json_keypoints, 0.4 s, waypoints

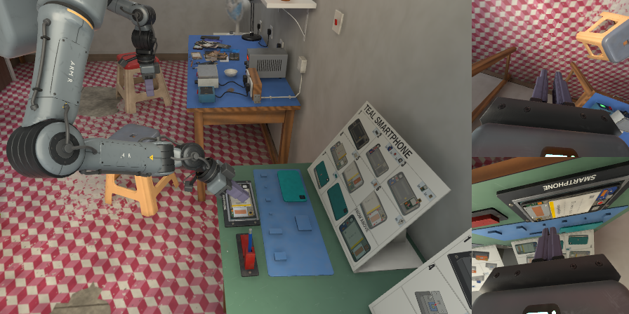R 226 -525 63, 46 -55 -70, 77 64 0, 2. L 455 71 136, -1 0 -100, 62 79 -1, 15. Base. Camera -405 -906 721, 68 44 -58, 56 -83 3
{"right": {"points": [170.8, -458.6, 146.5, 217.7, -531.6, 62.8, 234.4, -517.6, 62.8]}, "left": {"points": [455.5, 70.9, 256.4, 465.4, 84.4, 136.3, 444.0, 57.0, 136.5]}, "base": [0.0, 0.0, 0.000]}

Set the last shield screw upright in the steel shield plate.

{"right": {"points": [207.0, -519.8, 142.2, 236.0, -574.4, 38.5, 255.8, -557.7, 38.6]}, "left": {"points": [455.9, 70.6, 256.5, 465.7, 84.1, 136.4, 444.4, 56.8, 136.6]}, "base": [0.0, -0.1, 0.000]}
